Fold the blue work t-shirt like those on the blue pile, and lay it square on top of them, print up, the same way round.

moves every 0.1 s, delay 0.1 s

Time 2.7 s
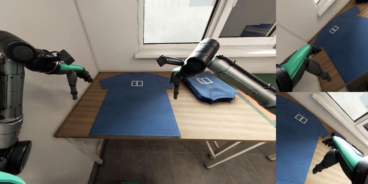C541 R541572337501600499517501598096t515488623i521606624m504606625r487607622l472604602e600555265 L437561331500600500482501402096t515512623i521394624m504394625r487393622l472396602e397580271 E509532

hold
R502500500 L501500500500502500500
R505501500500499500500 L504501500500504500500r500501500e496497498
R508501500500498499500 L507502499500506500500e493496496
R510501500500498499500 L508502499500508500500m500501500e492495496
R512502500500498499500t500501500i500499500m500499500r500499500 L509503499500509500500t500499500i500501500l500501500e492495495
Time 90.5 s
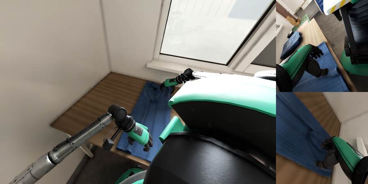C541 R567618387514597518406507532054t515512624i521581626m504581626r488582622l472584610e602535299 L507618290500600500405500532054t515488624i521418625m503419625r488418622l473416609e427574242 E452538

R499478497t500497500i500502500m500502500r500502500l500502500 L500479503t500502500i500498500m501498500r500498500l500498500e494480508
R499480497500500499500 L501481502r500498500e493479509
R499487498i500501500r500501500 L501486502e496485506
Le498495502
hold
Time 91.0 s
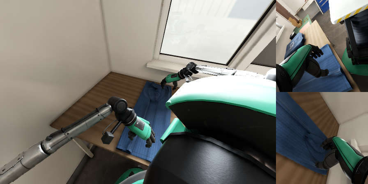C541 R567609385515597517406509532060t514509624i521584626m504584626r488584622l472587610e603532296 L508609291500600500405500533059t515490624i521416625m504416625r488415622l473413609e425566246 E452538

hold
R500499500
R498498500 L497499500500498500500
R493497500 L493497500500496499500
R488496500499500501500 L489495501500494499500
R485494500 L487495502500493500500e487494494
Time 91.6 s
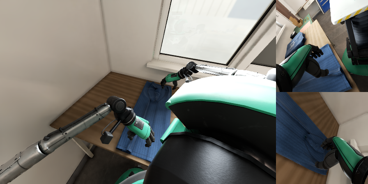C542 R566608385515597517406509532060t514509624i521584626m504584626r488585622l472587610e603532296 L507608291500600500405500530059t515490624i521416625m504416625r488415622l473413609e424566245 E452538

R484493499t501501500 L485494503500492500500e485490494
R482493499500501500500 L483493502500492500500
R480493498 L481492502500491500500
R478492498499501501500 L480493501500490500500
R478492498 L479493502500489500500r500501500l500501500
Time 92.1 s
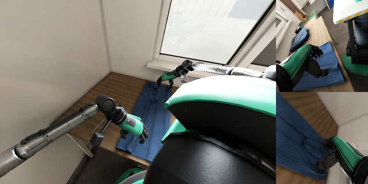C541 R557605385514598516406508533060t515510624i521584626m504584626r488585622l472587610e602530298 L499605292500600500401500517059t515490624i521416625m504416625r488415622l473413609e417563241 E452538

R477491498499501501500 L478492502500488500500
R475491497499501501500 L477490502500488500500
R473490496499501501500 L475490502500487500500
R472490495499501501500i500499500r500499500 L475490502500487500500t500499500i500501500
R472490495499501501500 L474490501500486500500
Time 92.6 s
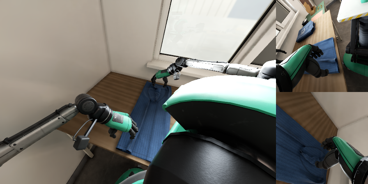C541 R545601384513598514406507534059t515510624i521584626m504584626r488585622l472587610e600529301 L488601293500600500400500496059t515490624i521416625m504416625r488416622l473414609e408562234 E452538

R471490494499501501500t500503500m500499500l500499500 L473490501500486500500m500501500
R470490493499501501500t500501500l500500499 L473490501500485500500
R470490492499501501500l500500499 L472490501500484500500e484491481
R469490491499501502500l500500499 L472490500500484500500
R468489491i500499500r500499500l500499500 L472490500500484500500r500501500l500501500
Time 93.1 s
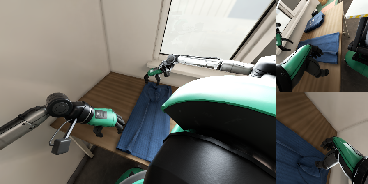C541 R530596382512599512407507536057t515511625i521583626m504583626r488584622l472586609e598528305 L475596294500600501404501471058t515490624i521417625m504417625r488416622l473414609e400559224 E452538

R468489490499501501500 L472490500500484500500
R468490489499501501500 L471490500499483500500
R468490488499502501500 L472490499500483500500
R468490487499501502500t500501500m500499500 L472490499500483500500t500499500i500501500m500501500
R468490487499501502500 L473490498500483500500
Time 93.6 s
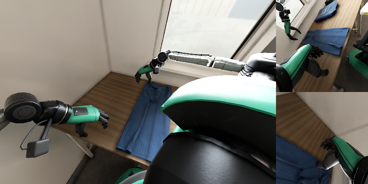C542 R514591377510599510408505538057t515511624i521582626m504583626r488583622l472585609e595529310 L461591295500600500417501445058t515490624i521417625m504417625r488417622l473415609e393556214 E452538

R469491487499501501500t500503500i500499500l500499500 L472491498500482500500r500501500
R469492485499501501500t499500500 L473491497500482501500
R470492484498502501500 L473492497500482501500t500499500
R470492484t500499500 L475492497500483500500
R470492483499501502500r500499500 L475492497500483500500i500501500l500501500
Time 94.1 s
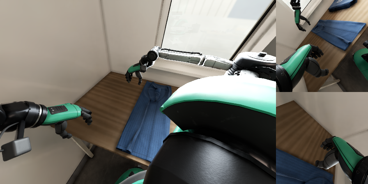C542 R498587370508599508408504540055t515512625i521582626m504582626r488583622l472584609e590531316 L447587294500600501438500422056t515489624i521418625m504418625r488418622l473415609e389553204 E452538

R470492482499501502500 L475492496500483500500e496490483
R470492481499501502500 L475492495500482500500
R470492480499501501500 L476492495500483500500
R471493478499501501500t500501500m500499500 L476493495500483500500t500499500m500501500r500501500
R471493478499502501500 L476493495500483500500
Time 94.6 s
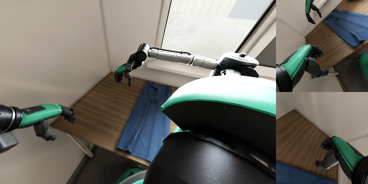C541 R483583362506600506409503542055t515512625i521582626m504582626r488582622l472584609e583534324 L434583292500600501464501407055t515488624i521418625m504418625r488418622l473416609e387549195 E452538

R471494478499501501500 L477493494499483500500
R472494478499501501500 L478494494499484501500
R473493477499501502500i500499500r500499500l500499500 L479494494500484501500
R474494476499501502500e478503512 L480494494500484500500
R475494476499501501500 L481494493500485500500
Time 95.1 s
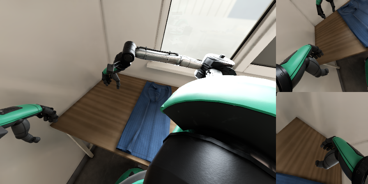C541 R468580351504600504410502544054t515513625i521581626m504581626r488582622l472584609e573538331 L423580290500600500492500400054t515488624i521418625m504419625r488418622l473416609e387547189 E452538

R476495476499501501500 L481495493500486500500
R477496476498501501500 L482495493500486500500
R477496477499501501500 L483495494500486500500
R478495478499501501500m500499500 L484496494500487501500i500501500l500501500
R480496478499501501500 L485496494500487501500
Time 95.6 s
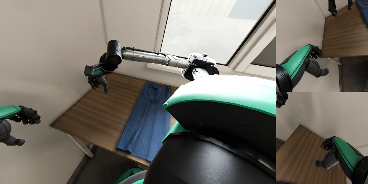C541 R456578339503600502411501546054t515513625i521581626m504581626r488581622l472583609e561540337 L413578287500600500518500402054t515488624i521418625m504419625r488418622l473416609e386546185 E452538

R482496479499501501500 L486496493500488500500
R482497479 L488497493500489500500
R483497480499501501500 L488497494499490500500
R485498481e479499504 L489497494499490500500e500494498
R486498483 L490497495500491500500
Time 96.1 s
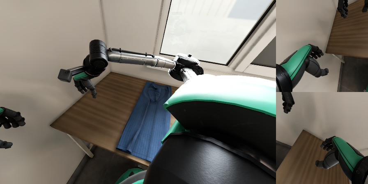C541 R446576329501600501412501547053t515513625i521581626m504581626r488581622l472583609e549542340 L406576284500600500537500407054t515488624i521419625m504419625r488418622l473417609e386545182 E452538

R487498485500500501500 L491498495500492500500
R489498486499500501500 L493499496500493500500t500499500m500501500r500501500
R491498487 L493499496500493501500
R494498491 L496499497500495501500
R497499495 L498499498
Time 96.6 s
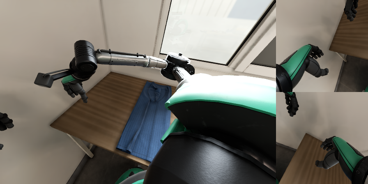C541 R440575321500600500412500548053t515513625i521581626m504581626r488581622l472583609e540542341 L402575282500600500550500413053t515487624i521419625m504419625r488419622l473417609e386543181 E452538

R499500499500501500500
hold
hold
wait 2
B500500498
B498502492
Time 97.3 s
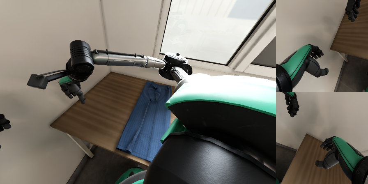C541 R439575320500600500412500548053t515513625i521581626m504581626r488581622l472583609e538542341 L401575281499600500552500414053t515487624i521419625m504420625r488419622l473417609e386543180 E452538

B497504483
B495507473
B493509464
B490512455
B489514447
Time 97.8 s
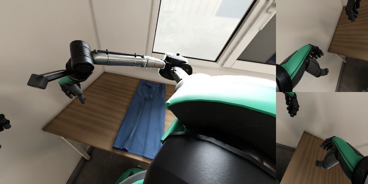C542 R439575320500600500412500548053t515513625i521581626m504581626r488581622l472583609e537542342 L401575281499600500552500414053t515487624i521419625m504420625r488419622l473417609e387543179 E452538

B488516439
B487517432
B486519426
B486520421
B485522416
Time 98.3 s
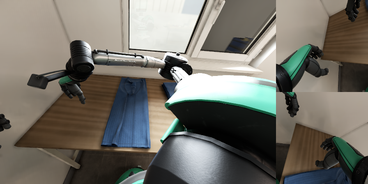C542 R439575320500600500412500548053t515513625i521581626m504581626r488581622l472583609e535542343 L401575281499600500552500414053t515487624i521419625m504420625r488419622l473417609e388543178 E452538

R500499499 B484522413
B483523412
B483523411
B483524411
B484523412
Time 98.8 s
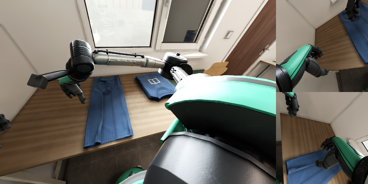C541 R439575320500600500412500548053t515513625i521581626m504581626r488581622l472583609e535542343 L401575281499600500552500414053t515487624i521419625m504420625r488419622l473417609e388543178 E452538

B485522415
B485521418
B485520422
B486519428
B487517434
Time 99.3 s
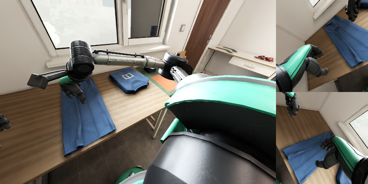C541 R439575320500600500412500548053t515513625i521581626m504581626r488581622l472583609e535542343 L401575281499600500552500414053t515487624i521419625m504420625r488419622l473417609e387543179 E452538

B489515442
B490513449
B492511458
B493508467
B496505477
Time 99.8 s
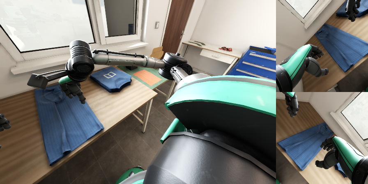C541 R439575320500600500412500548053t515513625i521581626m504581626r488581622l472583609e537542342 L401575281499600500552500414053t515487624i521419625m504420625r488419622l473417609e387543180 E452538

B497503486
hold
hold
hold
E505500
E525499
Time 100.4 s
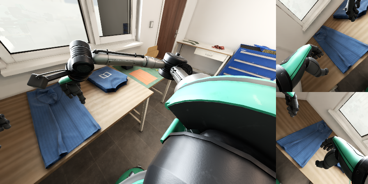C541 R439575320500600500412500548053t515513625i521581626m504581626r488581622l472583609e539542341 L401575281499600500552500414053t515487624i521419625m504420625r488419622l473417609e386543180 E452538

E556498
E592496
E620495
E634494
E630495
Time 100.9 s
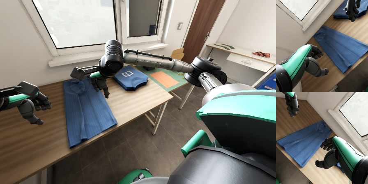C542 R468575333500600500430500572053t515513625i521581626m504581626r488581622l472583609e569542324 L421575306499600500525500403053t515487624i521419625m504420625r488419622l473417609e377543214 E469537

E610496
E575497
hold
hold
hold
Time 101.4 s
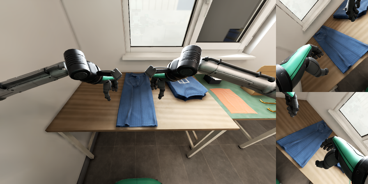C541 R524575333500600500475500597053t515513625i521581626m504581626r488581622l472583609e607542275 L470575334500600501473500404053t515487624i521419625m504420625r488419622l473417609e386543275 E499536

hold
hold
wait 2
R500502500e499506501 L500502500e501506501
R500508500e498518502 L500508500e502518502
R500517500e498531504 L501517500e503531504
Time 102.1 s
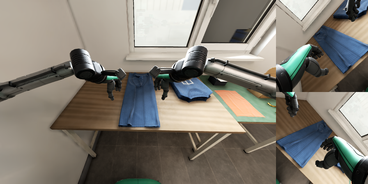C541 R526575332500600500477500597053t515513625i521581626m504581626r488581622l472583609e608542273 L472575334500600501471500404053t515487624i521419625m504420625r488419622l473417609e387543277 E500536

R500523501499500500500e497539505 L501523501499500500500e503538506
R500529501e498542505 L500529501e503541505
R500527501e498538505 L500527501e502538505
R500526500e499536505 L500526499e501536505
R500523500e499535506 L500522499e502534506
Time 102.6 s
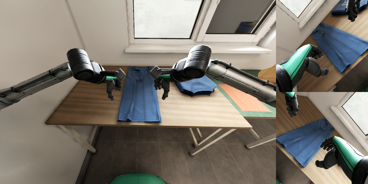C544 R526576328500600499477501597053t515513625i521581626m504581626r488581622l472583609e607548270 L472576330500600500471500404052t515487624i521419625m504420625r488419622l473417609e388549275 E500536

R500523500e498534506 L500522500e502534507
R500522500e498533507 L501522500e502533507
R500522500e498533507 L501523500499500500500e502533508
R500521500e498533508 L500522500e502533508
R500522500e498534508 L500521500e502534508
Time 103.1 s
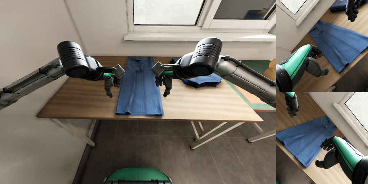C547 R525574322500600499477501597053t515513625i521581626m504581626r488581622l472583609e606552267 L472574324500600499472499404052t515487624i521419625m504420625r488419622l473417609e389552272 E500536

R500522499e498534508 L500521500e502534508
R500522499e497535509 L501520500e503534508
R500519499e496534509 L500519499e503534509
R500517499e495534511 L500517499501500500500e504535510
R500511499e494532513 L500512499e506533512
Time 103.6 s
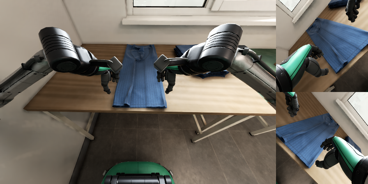C551 R525569315500600499477501597053t515513625i521581626m504581626r488581622l472583609e605554264 L471570317500600499472499404052t515487624i521419625m504420625r488419622l473417609e390554269 E500536

R500504499501500500500e494523510 L500505499e506523510
Re496510504 L501499499e504510505
hold
hold
hold
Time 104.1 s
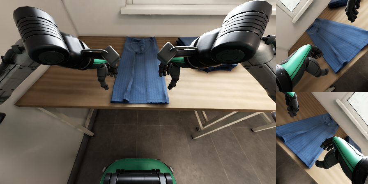C553 R525564312500600500477500597053t515513625i521581626m504581626r488581622l472583609e603557265 L471564313500600501472501404052t515487624i521419625m504420625r488419622l473417609e392557269 E500536

hold
R500505501 L500505500
R500508499m500501500l500501500 L501508499t500501500m500499500r500499500l499499500
R500513499 L502512499500501500500
R501515499t500499500i500501500r500501500 L503515500i500499500
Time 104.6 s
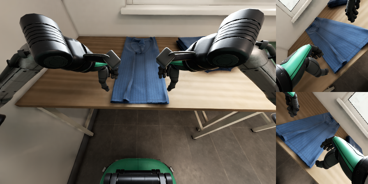C553 R525567312500600500477500597054t515513625i521581626m504581626r488581622l472584609e603557264 L472567313500600500472500404053t515487624i521419625m504419625r488419622l473417610e392558269 E500536

R501518499500501500500 L503518500t500501500r500499500l500499500
R501519499m500501500r500502500l500501500 L503519500t500501500i500498500m500499500r500499500
R500521499t500499500i500501500r500501500 L503519500501501500500
R500520499t500499500i500501500m500502500r500501500 L504519500t500502500m500498500r500498500l500499500
R500519499l501501500 L504517500
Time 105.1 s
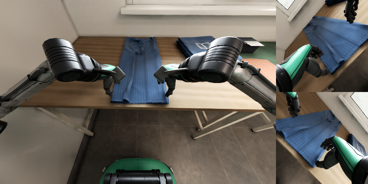C553 R525576311500600500478500597055t515512625i521582626m504582626r488583622l472585609e605560260 L473576314500600501470501405055t515488624i521418625m504418625r488418622l472415609e391561266 E500536

R501517499t500499500i500501500r500501500 L503516500i500499500
R501514499501501500500t500499500 L502513500
R500511500 L502511499
L501506499
R500502500
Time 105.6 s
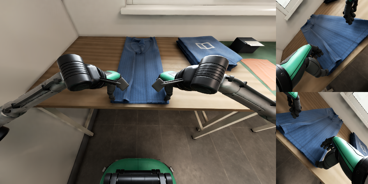C553 R526583311500600501478499598058t515511625i521583626m504583626r488584622l473586609e606562256 L474582314500600501470501405058t515490624i521417625m504417625r488416622l472414609e391564264 E500536

L500500500
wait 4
R501501499
hold
hold
hold
R500502500 L500502500
R500504500 L500504500
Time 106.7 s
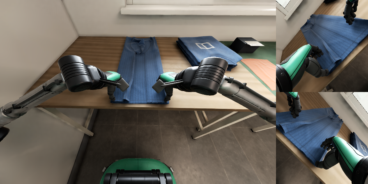C553 R526584311500600501478499598058t515511625i521583626m504583626r488584622l473586609e607562255 L474583314500600501470501405058t515490624i521417625m504417625r488416622l472414609e391564263 E500536

R500506500 L500506500
R500507500 L500507500
R500508500 L499507500
R500508500 L499507499
R500507500 L500506499
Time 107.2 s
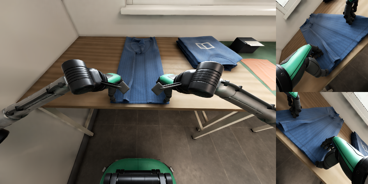C553 R526587311500600501478499598058t515511625i521583626m504583626r488584622l473586609e607563254 L474585314500600501470501405058t515490624i521417625m504417625r488416622l472414609e390565262 E500536

R500506500 L500506499
R500505500 L500506500m499500500
hold
hold
Rt500503500i500499500m500499500r500495500l500495500 Lt501497500i500502500r500505500l500504500
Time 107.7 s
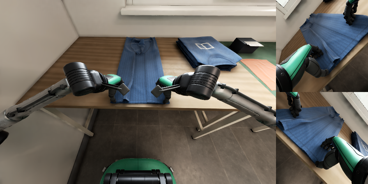C553 R526588311500600502479498598058t515511624i521583626m504583625r488584622l473586609e607564254 L475587314500600502470502405058t514490624i521416625m504417625r488416622l472414609e390565262 E500536

Rt501510500i500495500m500497500r500494500l500494500 Lt501490500i500505500m500502500r500506500l500506500
Rt501517498i500492499m500495499 Lt501484499i500508500m500504500
Rt501518498i500491499m500494500r500497500l500497500 Lt502482499i500509500m500505500
Rt501519496i500488498m501492499r500496500l500496500 Lt502477496i500513499m500507499r500503500l500502500
Rt500509498i500491499r500494500l500494500 Lt502484497m500507499r500505500l500504500
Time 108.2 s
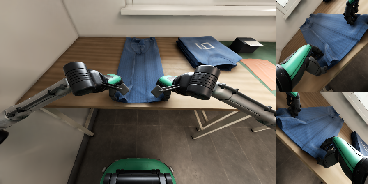C553 R526589311500600502478498598036t516526623i521576625m504579624r488578622l473579609e607564254 L475586314500600502470502405041t515477623i521422625m504420625r488422622l472420609e390565262 E500536

Rt500502500i500494500m500495500r500494500l500494500 Lt501493499m500506500r500507500l500506500
Rt500495502i500499501m500498501r500497500l500498500 Lt500502501m500504501r500507500l500507500
Rt499489503i500503501m500501502r500502500l500502500 Lt499506502i500503500m500503501r500506500l500506500
Rt499487502i500505500m500502501r500505500l500505500 Lt499506502r500504500l500504500
Rt499489501i500505500m500502501 Lt499506502r500503500l500503500
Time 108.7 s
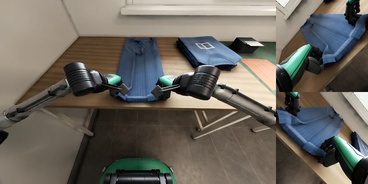C553 R526588311500600502478498598032t515526624i521572625m504574625r488573622l473575609e607564254 L475587314501600502470502405024t516467622i521429625m504428625r488431622l472429609e390565262 E500536

Ri500505501m500502501 Lt500506502
Ri500504501m500502501 Li500501500r500502500l500502500
Lt500505501
Rt500502500i500499500m500499501r500498500l500498500 Lt500505501r500502500
Rt501506500i500498500m500500501r500494500l500494500 Lt500506501i500500501r500499500l500499500
Rt501511499i500494499m500498500 Lt500508501i500499500m500499500r500495500l500495500
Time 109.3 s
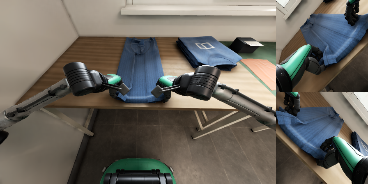C553 R526588311500600502478498598042t515518624i521575625m504575625r488576622l473577609e607564254 L475586314500600502470502405027t515470623i521429625m504428625r488434622l472432610e390565262 E500536

Rt501516497i500492498m500497499r500495500l500495500 Lt500509501i500498500m500498500r500493500l500492500
R500504500t501510498i500493499m500496500r500496500l500497500 Lt500509501i500497500r500494500
Rt500503499i500496500l500497500 L499505500t500509502m500498501
Rt500497501i500499501r500497500l500497500 Lt500509501
Rt499496501 Lt500504501i500500501m500501501r500502500l500502500
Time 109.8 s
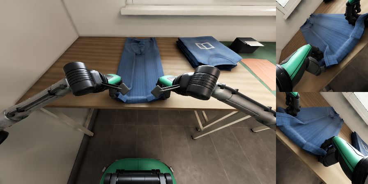C553 R526589312500600502478498598024t516531622i521569625m504572624r488568622l473570609e607564254 L475586314500600502470502405034t515476624i521428625m504427625r488426622l473424610e390565262 E500536

Rt500496501r500499500l500499500 Lt500498500m500500501r500505500l500505500
Rt500495501i500501500r500503500l500503500 Lt501491499i500503500m500501500
Rt500494501i500502500m500500501r500505500l500505500 Lt501485497i500506498m500503499r500504500l500504500
Rt499498501i500499500m500498501r500502500l500502500 Lt501484497i500508498m500504499l500503500
Rt500502500m500500501r500497500l500497500 Lt501484496i500510498m500505499r500502500
Rt500510498i500496499m500499500 Lt501491498r500502500l500502500
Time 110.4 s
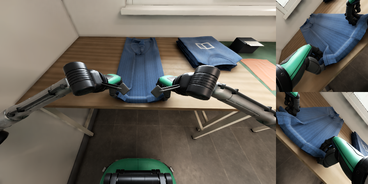C553 R526588312500600502478498598032t515524624i521569625m504572625r488571622l472573609e607564254 L475587314500600502470502405020t516465622i521431624m504430624r488432622l473430610e390565262 E500536

Rt501516496i500493498m500497499r500496500l500496500 Lt500497499i500505499m500503500r500503500l500503500
Rt501516496i500491498m500496499 Lt500501501i500503500m500502501r500504500l500504500
Rt502519493i499489497m500494499 Lt500502501
R500503500t502517493i499488497m500494499r500498500l500498500 Lt500499500i500504500m500502500
Rt502516493i499488497m500494499r500498500l500498500 Lt501492497i500508498m500504499r500502500l500502500
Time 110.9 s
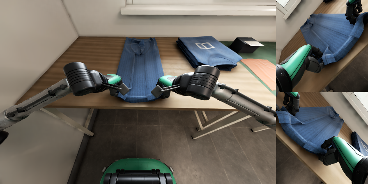C553 R526589311500600502478498598011t516540621i521564624m504568624r488566622l472568609e607564254 L475587315501600502470502405010t516460621i521436624m504434624r488436622l473434610e390565262 E500536

Ri500488497m500495499r500497500l500497500
R501503499t502515494i500488497m500495499 L500504499t501490496i499508498m500504499r500502500l500502500
Rt502516493i500487496m500494499r500497500l500497500 Lt502485494i499511497m500505499
Rt502517493i499486496 Lt502484493i499512497m500506499
Rm500494499r500498500l500498500 Lt502483492i500512496m500506499r500502499l500501500
Rt502518492i499485495r500498500 Lt502482492i500513496r500503499l500502500
Rm501493498r500498500l500498500 Li500514495m500506498
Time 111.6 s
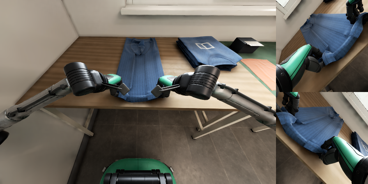C553 R526589312500600502478498598006t517542621i520562624m504564624r488560622l472562609e607564254 L475587315501600502470502405004t517457621i521438624m504438624r488440621l473438610e390565262 E500536

Rt502519491i500484495r500498500 Lt502481491m500507498l500502500
Lr500502500
hold
Rt502520491m500493498r500498500l500499500 Lm501507498l500501500
hold
Lt502480491
Ri499483495m500493498
Rt501521490i499483494r500499499l500499500 Li499515495r500501500
Lr500502500l500501500
Ri499483494m500492498r500498499 Lt502480490m500508497
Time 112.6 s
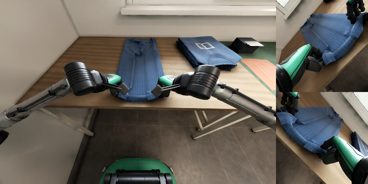C553 R526588312500600502478498598006t517541622i521561625m504563625r487558622l472559609e607564254 L475587315500600502470502405004t517457621i521438625m504438625r488442622l473440610e390565262 E500536

Li499516495
Rm500492497
Rt502522490l500499500
Ri499482494 Ll500501500
Lt502479489
Rt502523489m501492497
R501502500i499482493r500498500l501499500 L500502500
R501498501 L500498501
R501493502 L500493502i499516494
R501487503 L499487503m500508497r500502500
